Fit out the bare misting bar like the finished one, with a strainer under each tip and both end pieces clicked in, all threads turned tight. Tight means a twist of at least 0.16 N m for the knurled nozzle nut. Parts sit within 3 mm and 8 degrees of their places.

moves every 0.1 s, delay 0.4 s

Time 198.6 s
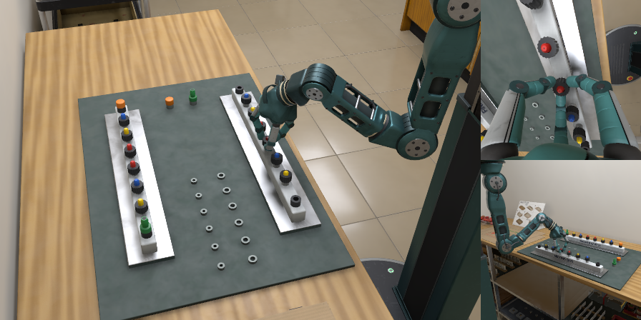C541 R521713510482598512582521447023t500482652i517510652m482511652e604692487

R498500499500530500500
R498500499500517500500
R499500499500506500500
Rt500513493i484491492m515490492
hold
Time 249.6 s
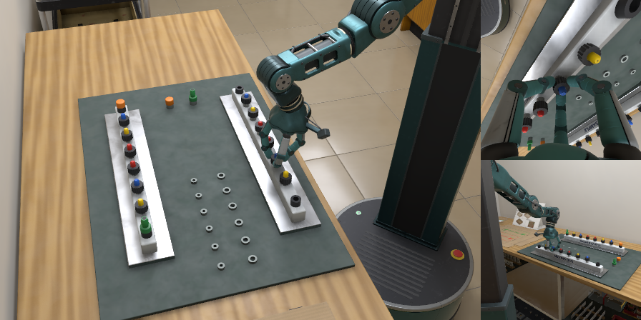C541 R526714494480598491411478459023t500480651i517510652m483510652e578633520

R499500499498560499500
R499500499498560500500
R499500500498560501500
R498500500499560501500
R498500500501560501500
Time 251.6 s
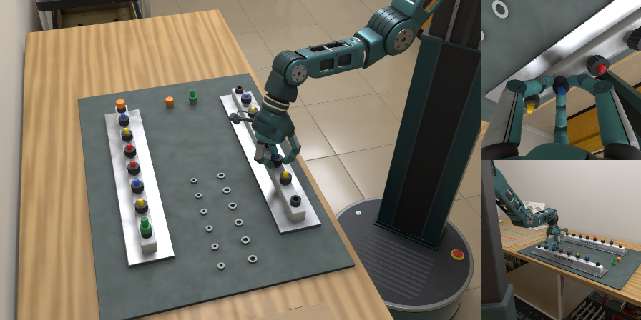C541 R526714494513598512572482567026t500478652i519511652m482511653e590647527

R501499500500439500500m498501500
R501500500501440501500t500499501i501500501m498501500
R502500501502440502500
R502499501502440502500
R501499502502440502500
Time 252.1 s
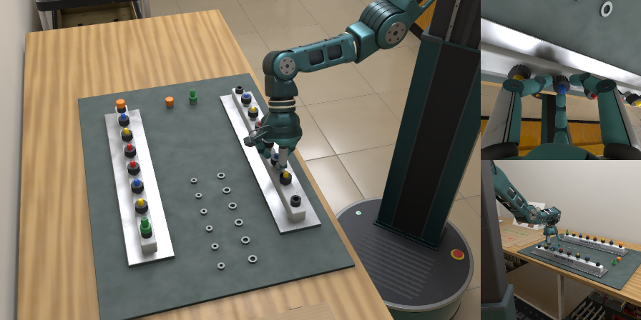C541 R526714494498598518490482598032t500475652i521512652m480512653e584642526

R500500502501440501500
R500500502500439500500
R500500501500439500500
R499500501500440500500
R499499501501440499500
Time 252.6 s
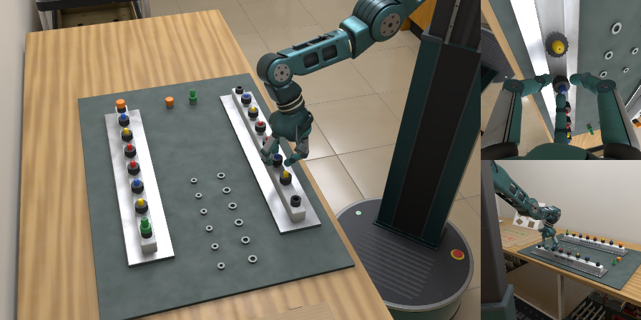C541 R527714494478597505405478523035t500474653i522513653m478513653e580636522

R499499500501440499500
R498500500502440500500
R498501500503440500500
R499500499503439500500
R499500498503440500500
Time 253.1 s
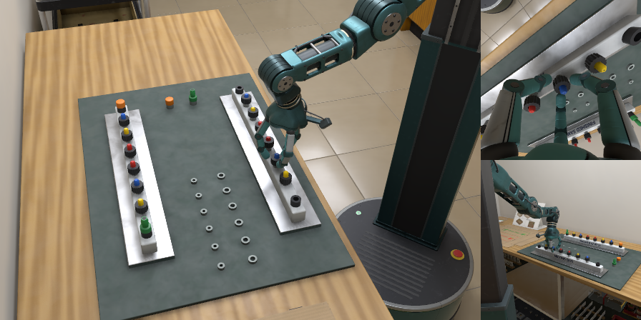C541 R526714494486597483437478425035t500474653i522513653m478513653e580634520

R499501499502440501500
R500500499501440501500
R500501499500440500500
R500501499500440500500
R500501499500440500500
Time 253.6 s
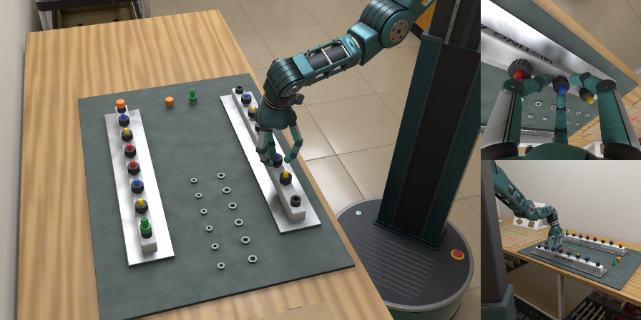C541 R526714494508598483540482410035t500474653i522513653m478513653e584639519

R500501499500444500500
R499501499499464501500
hold
R500500501500498500500
R500499501
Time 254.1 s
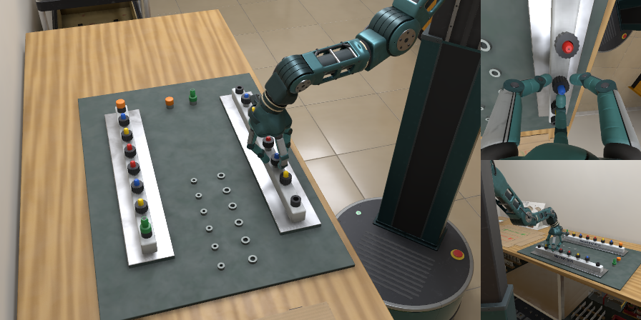C541 R526714494518598500598482496035t500474653i522513653m478513653e591646524

R500500501
hold
hold
R500500500500502500500t500506500i495497500m505497500
R500500500500503500500
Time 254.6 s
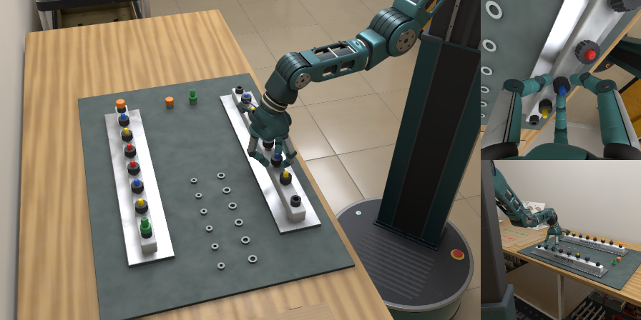C541 R526714494516599505595483527035t500474653i522513653m478513653e591647526

R500499500500503500500t500506500i495497500m505497500
R500499500500504500500t500506500i495497500m501499500
R500500500500506500500t500504498i495497497m505497497
R500500500500512500500t500509496i489493494m512493494
R501500501500530499500t500510494i486492492m515491492
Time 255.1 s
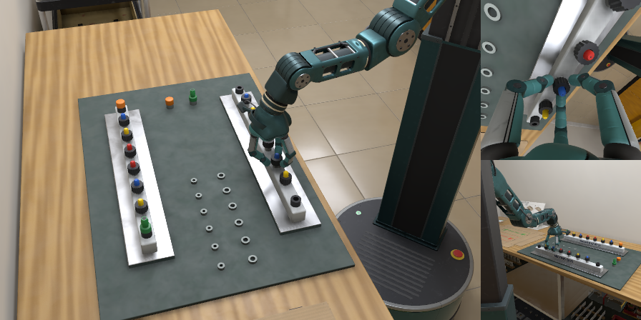C541 R526714494517598505595483525030t500477653i520512653m480512653e591647526

R501500501500548500500t500510495i487493493m514492493
R501500501501557500500
R501499501500560500500t500511495i486492492m515492492
R502499501500560500500t500512494i484491491m516491491
R502499501500560500500t500514494i483490491m518490490
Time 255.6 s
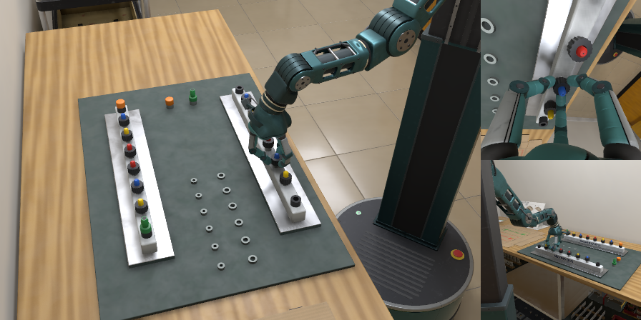C541 R526714494517598502598483509024t500481653i518510652m482510653e591647525

R502499501499559499500
R502499501497559499500
R502499500497560500500t500513494
R502499500497560501500
R502499499498559501500
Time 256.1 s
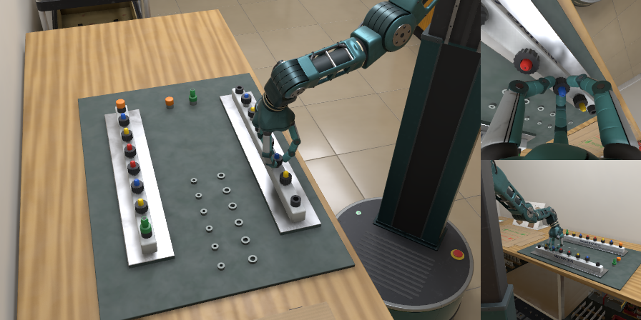C541 R526715494508598484547482414023t500481652i517510652m482510652e586640520

R502499498499559500500
R501499498500560500500
R501499498500560500500
R500499498499560500500
R500499498499560500500
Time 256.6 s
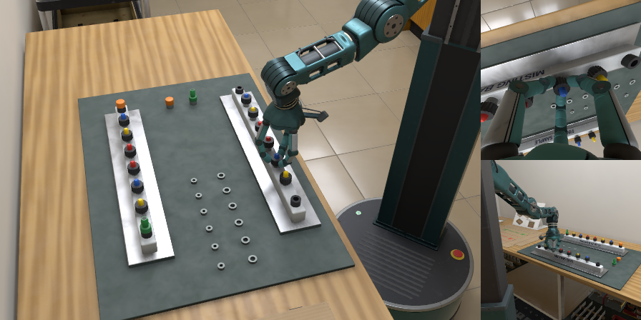C541 R526715494487597482446477419023t500481652i517510652m482510652e580635520

R499499498499560499500
R499499499499559498500
R498499499498559498500
R498499499498559499500
R498499500498560500500
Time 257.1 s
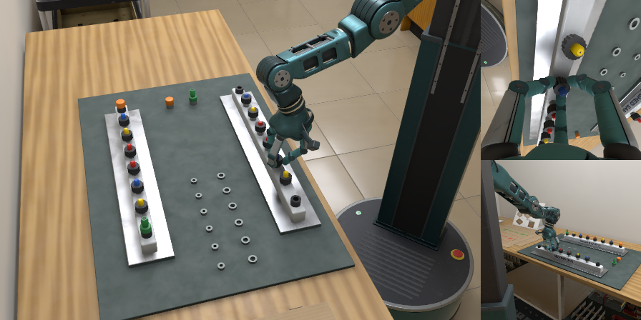C541 R527715494478598503403478512023t500481652i517510652m482510652e579634521

R499499500499560500500
R499500501500560500500
R499500501500560501500i482491490m518490490
R499499501500559501500
R499499501500555501500
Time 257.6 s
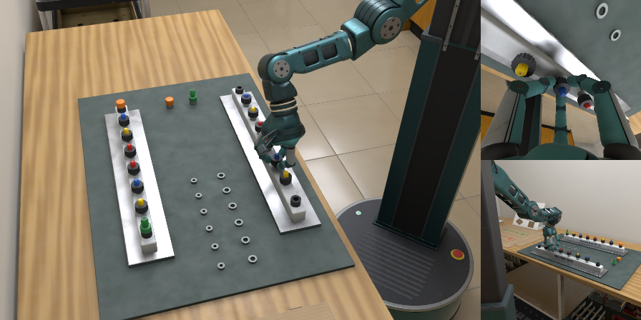C541 R526715493494598517466482592023t500481652i517510652m482510652e583640526

R500499500500535501500
R500499500500513500500
Rt500509497i487494494m513493494
Ri487494494
Rt500509496i487494494
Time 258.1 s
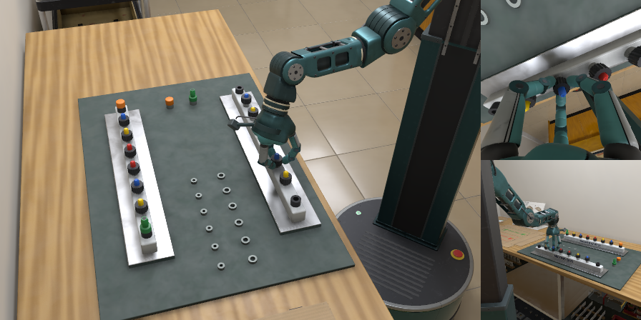C541 R526715493512598513565482574023t500481652i517510652m482510652e590647527

Ri487494493
Ri487494493
R501499500i487494494
Ri487494494
Ri487494494
Ri487494494
Ri487494494
R501499500500501500500t500505498i493497497m507496497
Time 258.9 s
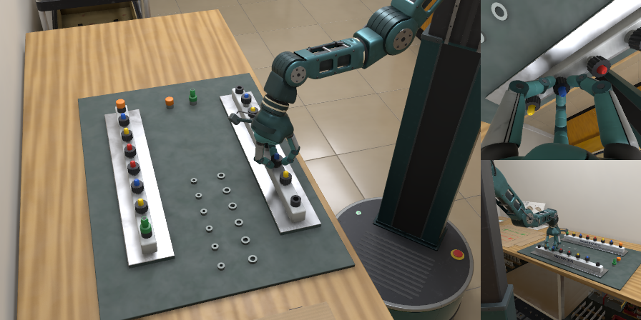C541 R526715494513598512573482566023t500481652i517510652m482510652e590647527

R501499499500503500500t500501500i499500500m500500501
R501499499500501500500t500499500i501500500m499500500
R501499499500495500500t500498500i501501500m499501500
R502499500500481500500t500498499i501501499m498501499
R502499500501460500500t500497499i502501499m497501499
R502499500500445500500t500496500i503502500m497502500
R501499499500440500500t500496500i503502500
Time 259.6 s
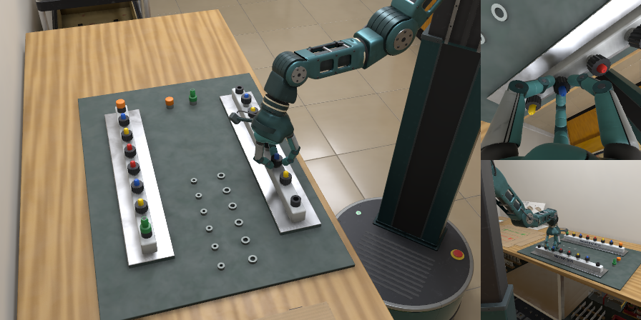C541 R526715493513598511574483565027t500479653i519511653m481511653e590647527

R501499500500440500500t500498500i501501500
R501499500500440499500
R501499500501440500500
R501499500501440501500
R502500501502440502500
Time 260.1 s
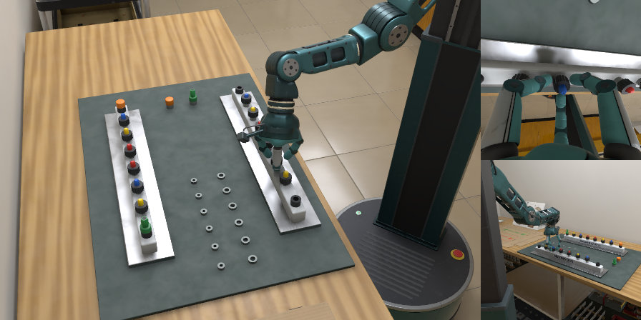C541 R526714493500598518501482598035t500474652i523513653m478513653e587644527

R501499502502440502500
R501499502501440502500
R500499501500440501500
R500500502500440500500
R499500502500440499500
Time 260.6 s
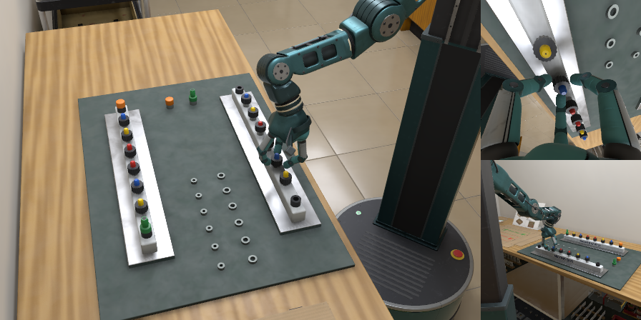C541 R527714494481598510413479544035t500474652i523513653m478513653e580636523

R499500501500440500500
R499500500501440500500
R499501500502440500500
R498500500502440499500
R499501500503440499500
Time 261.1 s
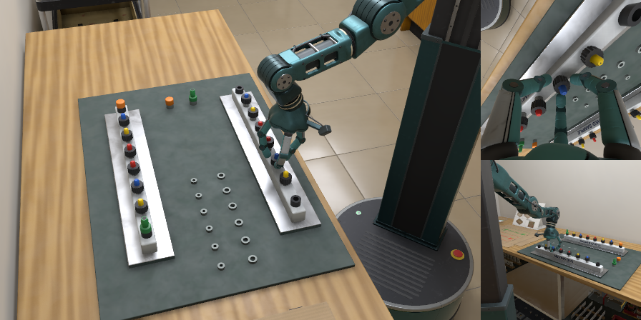C541 R526714494482597486421477442035t500474652i523513653m478513653e579634520

R499502499503440500500
R499502499503454501500
R500500500502477501500
hold
hold
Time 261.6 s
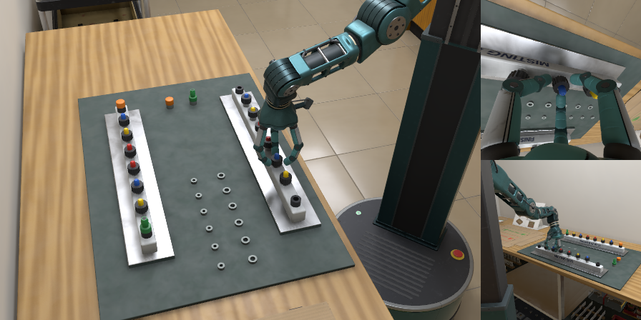C541 R526714494502598480506480402035t500474652i523513653m478513653e582636519

hold
hold
hold
R500501500
hold
hold
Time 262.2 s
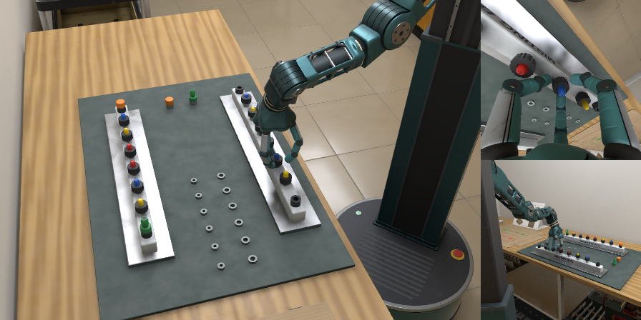C541 R526715494508598485546483413035t500474652i523513653m478513653e585639519

hold
R499500500500502500500t500504500i496497500m505497500
R499500500500503500500
R500499500500503500500t500504501i496497500m505497500
R500499500500504500500t500504501i495497500
R500500500500506500500t500505500i499500500m501500499
R500500501499511500500t500503498i496497498m506497497
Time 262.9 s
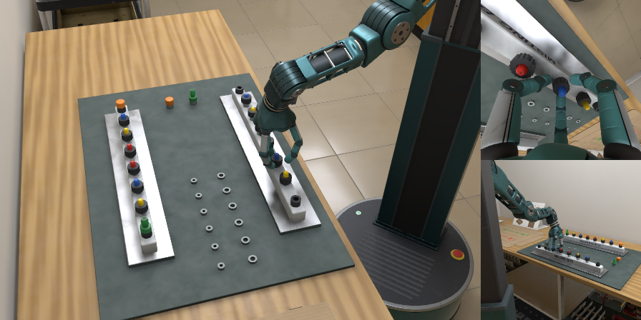C541 R526715494508598485546483413035t500474652i523513653m478513653e585639519

R501500500498529500500t500508496i488493494m513492494
R502500500497548500500t500511494i483490491m517490491
R502500500497557500500i484491492m516491492
R502499500497559500500t500511495i484491492m517491492
R502499499498559500500t500513494i482490490m518490490
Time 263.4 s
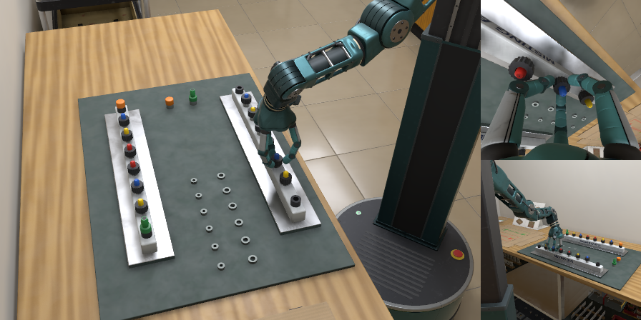C541 R526715494506598483535482408026t500480653i519511653m481511653e584638519

R502499498499559500500t500514493i480489488m520488488
R501499498500559500500t500515493i480489488m521488487
R501499498500559500500i480489488
R500499497500559500500
R500499497500559500500
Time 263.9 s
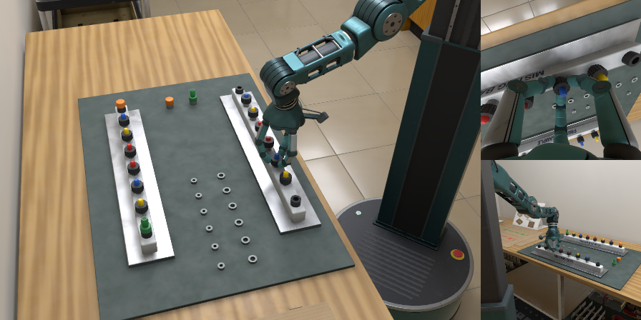C541 R526715494487597482443478421023t500480652i518510652m483510653e579633519

R499499498499559499500
R498499498498559498500
R498499498498559498500
R498499499498559499500
R498499499498559500500
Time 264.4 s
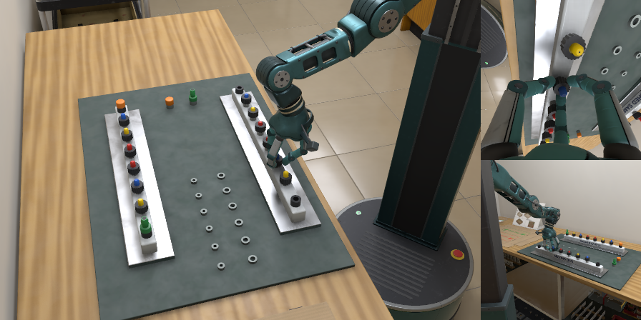C541 R526715494478597504403478514023t500481652i517510652m483510653e578633521

R498499499498559500500
R498499500499560501500
R499500501500560501500
R499500501501560500500t500513494i481490490m524487486
R499500501500556500500i481490490m523487487
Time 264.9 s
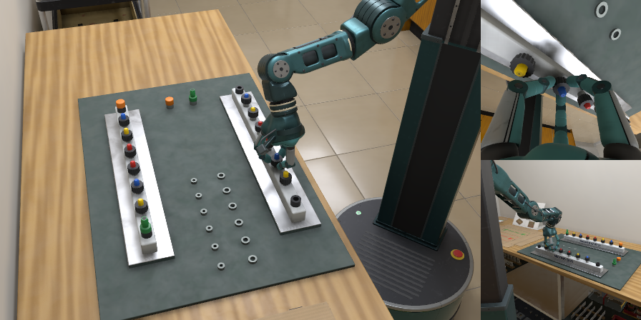C541 R526715493494598517466482592023t500481652i517510652m482510653e582640525

R500500500500536501500i481490490m524487486
R500500499500514501500i480490489m522488487
Ri480490489m523487487
Ri480490489m523487486
Rt500510495i484492492m518490490
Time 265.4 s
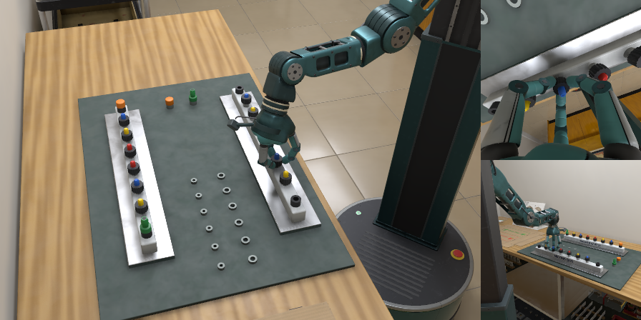C541 R526715494512598513565482574022t500481651i517510652m482510653e589646527

R500500500500503500500t500503499i494497498m506496498
R500500500500504500500t500499500i501500500m499500500
R501501500500502499500t500498500
R501501500501498499500t500498500i501501500m499500500
R501501500501495500500t500497500i501501500m499501500
R501499500500489500500t500494500i504503499m495503499
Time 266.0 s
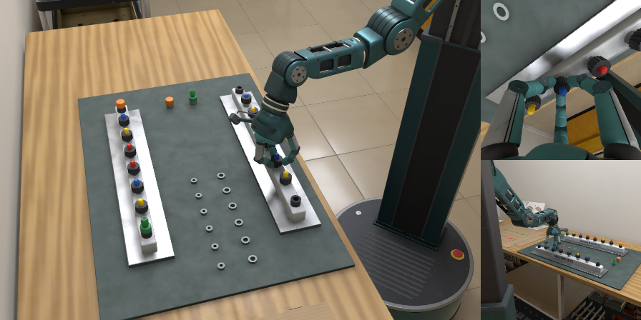C541 R525715493513599511573483566024t500481651i518510652m481511653e590647527

R501493500500473500500i505503500
R501486500500457500500t500496501i504502500m497502499
R501479500500449500500t500498501
R501477499499447500500
R498482500500447499500
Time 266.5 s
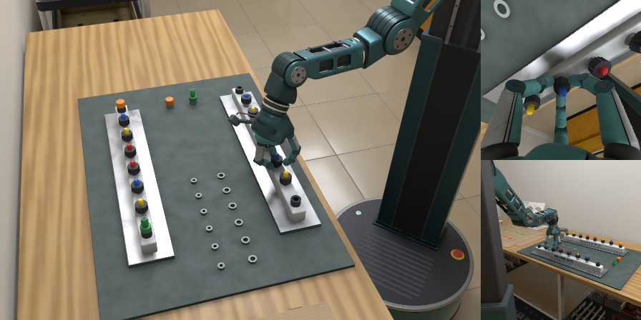C541 R526715493513598513571482568029t500478652i520512653m479512653e590647527

R496491501501447499500
R494496502501448500500
R494499503501448501500
R493500505502448501500
R492500506502449502500
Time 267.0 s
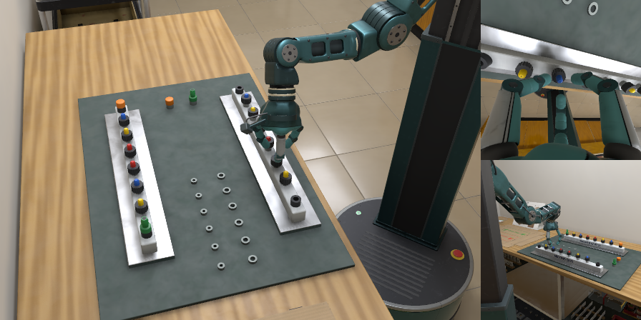C541 R526706493499598517498483598039t500473653i524514652m476514652e585643527

R492499507501450502500
R493500508501449501500
R493500510500449501500
R495500511500449500500
R497499512500450500500
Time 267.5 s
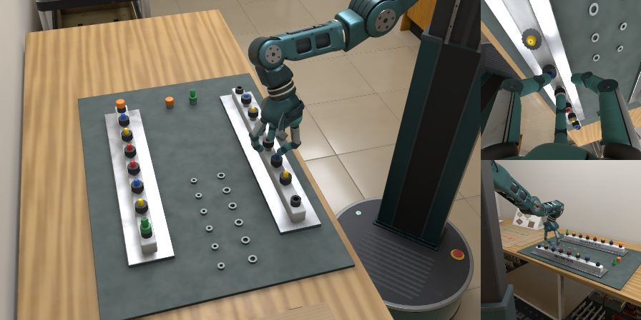C541 R522705495481598510414479546039t500473653i524514652m476514652e577633524

R498499512500450500500
R500500513500449500500
R501500512501449500500
R503501512502449499500
R503500511503449499500
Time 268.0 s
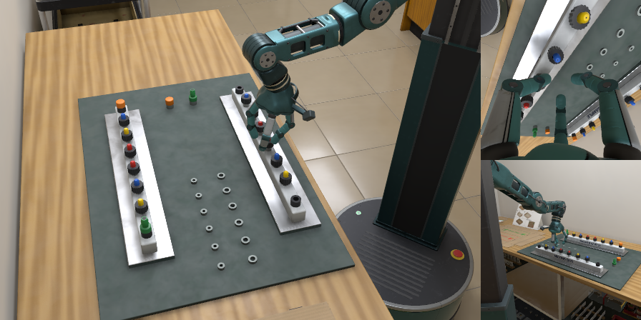C541 R518705500479597490412477458039t500473653i524514652m476514652e574629523

R503500509503449500500
R504500507503449500500
R504501505502448500500
R503502503501447501500
R502507502501447501500
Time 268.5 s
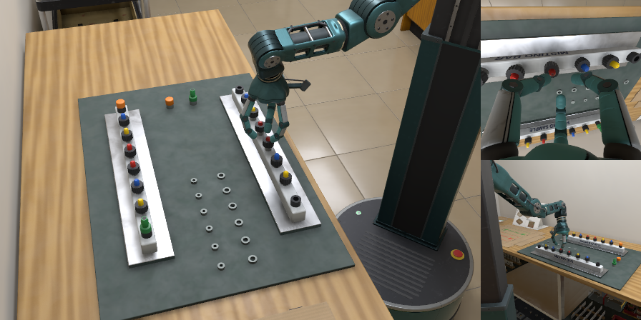C541 R519705507496598480482479404039t500473653i524514652m476514652e579637526

R501512500500448500500
R500515499500448500500
R499516499500448500500
R500514499500453500500
R500509499500462501500
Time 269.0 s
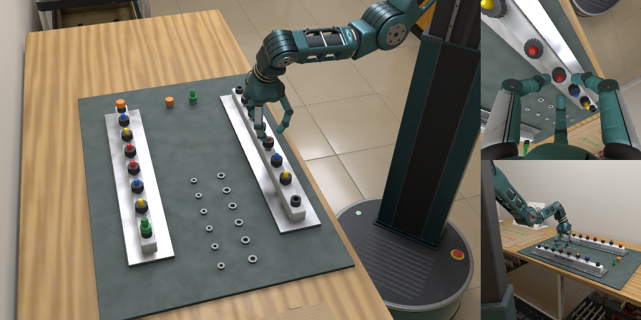C541 R521706510512598488569482430039t500473653i524514652m476514652e587645529

R500504500500478501500
hold
R500500500499499500500
hold
R500500501500500500500
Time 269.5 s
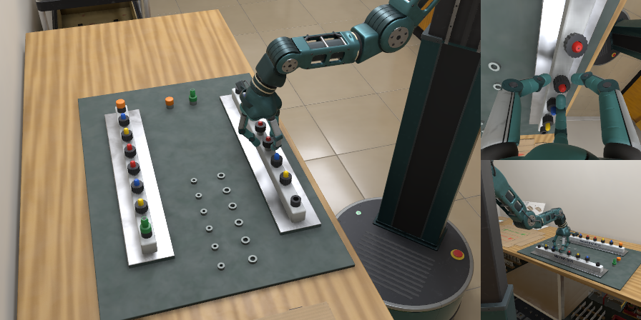C541 R521713509518598501598482502039t500473653i524514652m476514652e590649532

Rt500503500i498499500m502499500
R501500500500502500500t500505500i496498500m504498500
R501500500500503500500t500505500
R500500500500503500500t500505500i496498500m504498500
R500500500500504500500t500505500i496498500m504498500
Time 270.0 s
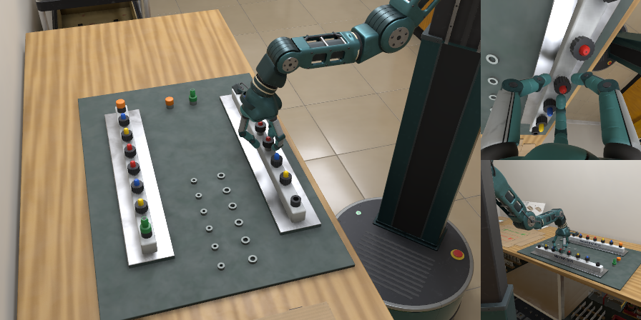C541 R521713509517599502597483514039t500473653i524514652m476514652e590649533

R500500500500504500500t500505500i496498500m504498500
R500500500500504500500t500501500i499500500m504498500
R500500500500506500500t500503498i496498498m504498498
R500500500500511500500t500509496i489494495m510494495
R501500501500529499500t500511495i486492493m513493493
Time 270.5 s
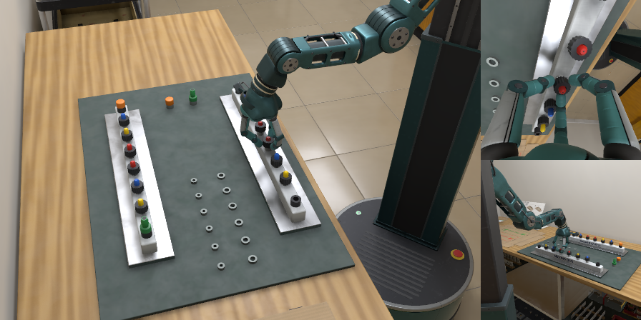C541 R521713509517599502598483511028t500479653i520512652m480512652e590649533

R501500501500548499500m512493494
R501500501501558500500t500511495
R502500501501560500500t500512495i485491493m514492493
R502500501500560500500t500513494i484490491m516491491
R502500500500559500500t500514494i483490491m517490491
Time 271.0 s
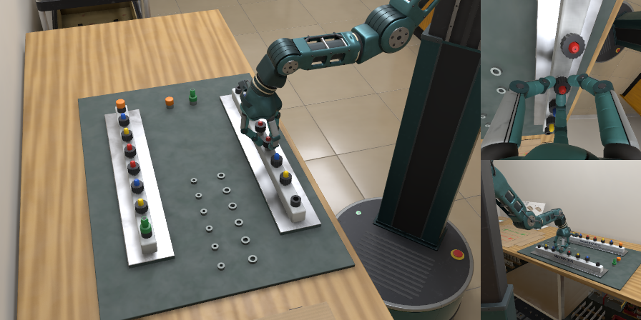C541 R521713510518598497597482486024t500481652i518511652m482510652e590648532

R502500500499559499500
R502500500497559499500m516491491
R503500499496560500500
R503499498497560501500
R502499497498559500500
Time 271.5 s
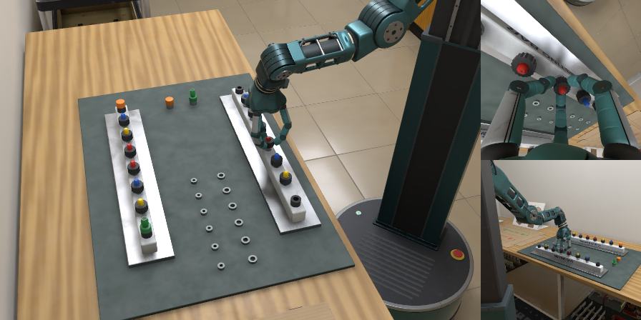C541 R521714510508598484544482412023t500481652i518510652m483510652e584642528

R501500497499559500500
R501500497499559500500
R500500496499559500500
R499500496499560500500
R499500497499559500500
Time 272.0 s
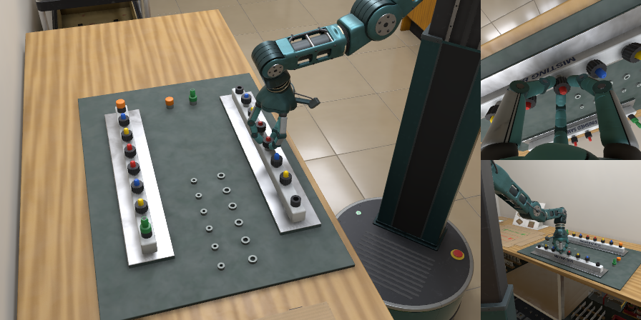C541 R522714510486598483442478421023t500482652i518510652m483510652e580638529

R498500497499559500500
R497500498499559499500
R497499498498560498500
R497500499497560499500
R497500499498559500500
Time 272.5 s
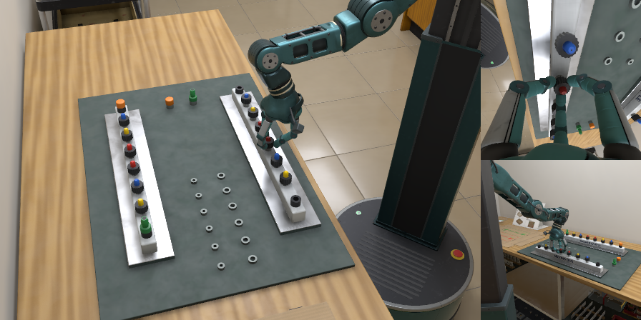C541 R522714510479598506406478525023t500482652i518510652m482510652e578638530

R497499500499559501500
R498500500500559501500
R498500501500559501500
R498500501500560500500
R499500501500556500500
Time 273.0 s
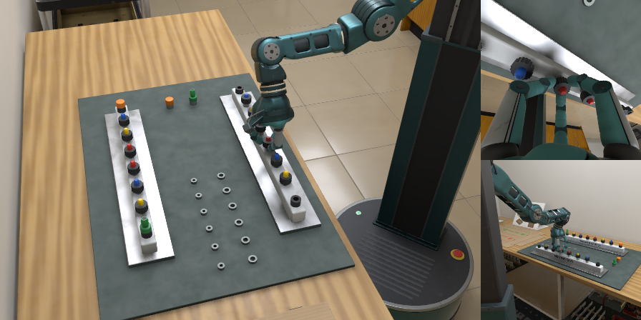C541 R522714509497598518479482596023t500482652i518510652m482510652e582642534

R499500501500535501500
hold
R500499500501502500500
hold
hold
